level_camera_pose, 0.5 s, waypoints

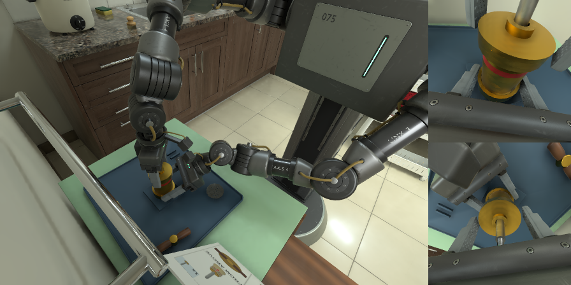R -132 478 363, 0 100 0, -1 0 -100, 76. L -133 559 363, -83 45 -32, -36 0 93, 67. Base. Camera 590, 3 70 71, 100 -4 0
R467619341500600500499500400076 L467640341417545468464500593067 B500500500

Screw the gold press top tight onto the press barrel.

R467619341500600500498500400056 L467640341417545468464500593055
